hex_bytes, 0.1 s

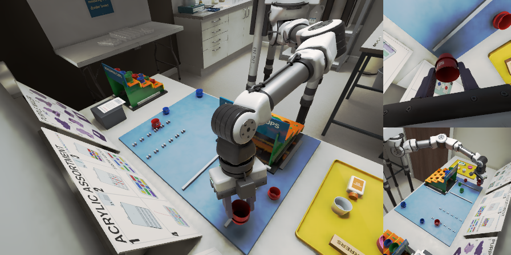R 72 444 209, 7 97 -25, 96 0 28, 44. Base. Camera 554, -6 66 75, 100 9 0

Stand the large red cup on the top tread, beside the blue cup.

7FF7FE7FC800800800A61800800800
